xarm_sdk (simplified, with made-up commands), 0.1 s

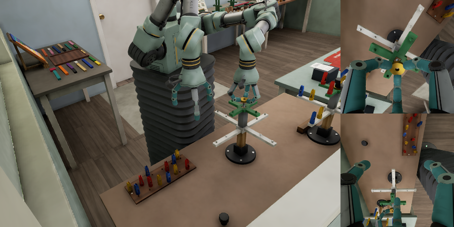R 370 -300 363, 0 0 -100, -71 71 0, 129, tips 0 -72 147, 63 36 146, -63 36 146. L 455 -74 291, 0 0 -100, -71 -71 0, 26, tips 0 22 132, 19 -10 132, -17 -9 132. Base. Camera 833 -885 829, -59 59 -55, 75 65 -10
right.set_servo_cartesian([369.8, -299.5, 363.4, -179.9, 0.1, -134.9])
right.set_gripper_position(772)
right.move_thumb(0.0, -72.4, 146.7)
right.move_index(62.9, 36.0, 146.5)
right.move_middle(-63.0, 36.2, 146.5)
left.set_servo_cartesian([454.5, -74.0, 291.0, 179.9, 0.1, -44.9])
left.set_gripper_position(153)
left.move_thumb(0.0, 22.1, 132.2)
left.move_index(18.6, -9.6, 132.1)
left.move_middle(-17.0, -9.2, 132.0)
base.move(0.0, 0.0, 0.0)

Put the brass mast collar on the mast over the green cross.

right.set_servo_cartesian([369.8, -299.6, 363.3, -179.9, 0.1, -134.9])
right.set_gripper_position(774)
right.move_thumb(0.0, -71.7, 146.7)
right.move_index(63.1, 36.0, 146.4)
right.move_middle(-63.2, 36.2, 146.4)
left.set_servo_cartesian([453.9, -73.7, 283.8, 179.9, 0.2, -44.9])
left.set_gripper_position(67)
left.move_thumb(0.0, 16.9, 129.9)
left.move_index(9.9, -4.9, 127.2)
left.move_middle(-9.0, -6.0, 127.0)
